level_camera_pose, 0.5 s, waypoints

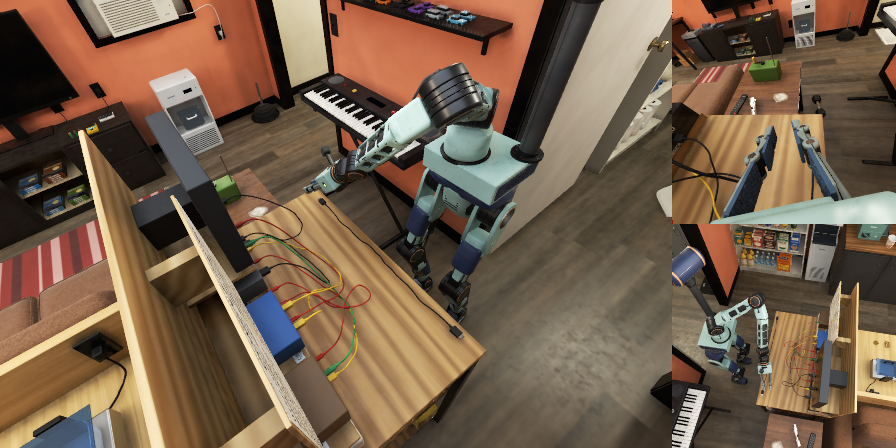R -170 760 865, -60 65 47, 62 0 78, 29. Base. Camera 889, -8 74 66, 99 11 0
R457690466440565547562500578029 B500500500

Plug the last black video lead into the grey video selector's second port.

R465710473456565562581500558029
